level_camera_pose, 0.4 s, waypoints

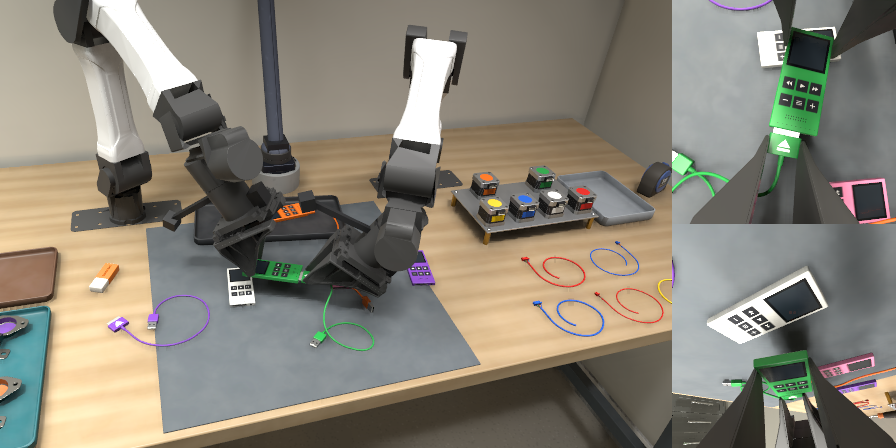R -99 590 726, 55 83 -9, 15 1 99, 39. L -3 589 707, -55 84 5, 11 1 99, 25. Camera 642, 4 57 82, 100 -6 0
R475648431555583491515501599039 L499647427445584505511501599025

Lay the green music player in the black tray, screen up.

R476647431556582491514501599029 L498647427445583505511502599015
